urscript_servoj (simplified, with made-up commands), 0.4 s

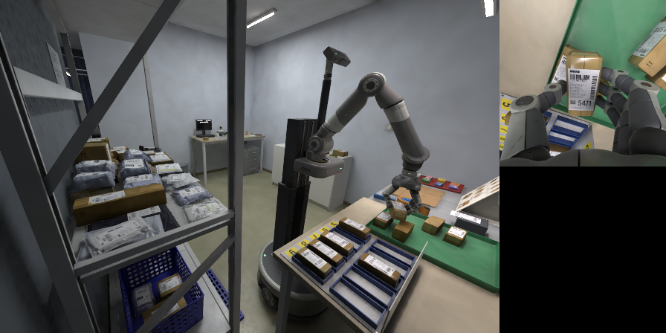R joints 2 29 21 123 -28 37 -2, 486 127 965, 0 0 -100, 90 43 0, 51, tips 0 -38 176, 30 36 178, 0 36 178, -30 35 178. Torso joints 847. Base. Camera 698 -1014 1434, -76 57 -31, 59 81 3
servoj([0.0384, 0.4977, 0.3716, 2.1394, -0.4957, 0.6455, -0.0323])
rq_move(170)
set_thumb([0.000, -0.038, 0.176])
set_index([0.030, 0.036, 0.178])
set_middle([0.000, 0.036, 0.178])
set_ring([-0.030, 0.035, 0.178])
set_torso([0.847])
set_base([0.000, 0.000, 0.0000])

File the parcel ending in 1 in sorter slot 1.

servoj([0.3874, 0.5344, 0.4841, 2.1132, -0.6111, 0.6919, -0.6609])
rq_move(195)
set_thumb([0.000, -0.023, 0.172])
set_index([0.030, 0.028, 0.177])
set_middle([0.000, 0.028, 0.177])
set_ring([-0.030, 0.027, 0.177])
